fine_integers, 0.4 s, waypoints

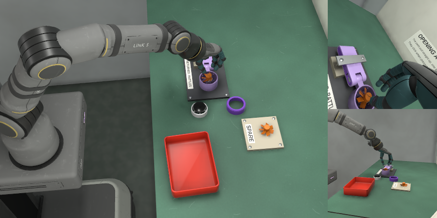R 550 161 82, 2 1 -100, 90 44 2, 20, tips 13 23 104, 18 56 106, 4 56 105. Camera 439 -635 979, -2 60 -80, 100 -6 -7
54981,16118,8170,16519,26605,239,2015,1294,2331,10435,1836,5620,10625,362,5592,10527

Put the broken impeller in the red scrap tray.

54962,16174,7527,16520,26605,237,2274,1303,2245,10403,1816,5707,10560,365,5642,10504
